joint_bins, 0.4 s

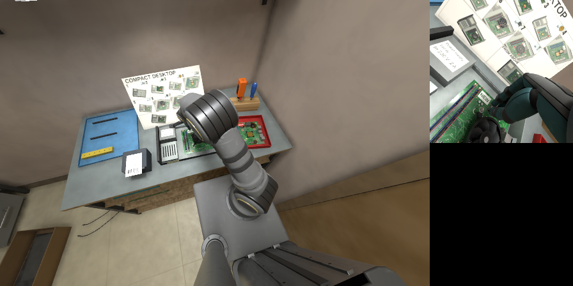R joints -40 30 -21 111 -17 14 43, 497 145 107, -12 -2 -99, 99 -6 -12, 2, tips 13 29 104, 18 42 106, 4 44 105. Torso joints 589. Base. Camera 4 141 744, 48 -14 -86, -28 -96 0

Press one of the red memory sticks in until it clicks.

111 139 125 127 131 123 142 0 128 131 128 128 128 128 128 128 128 128 128 128 128
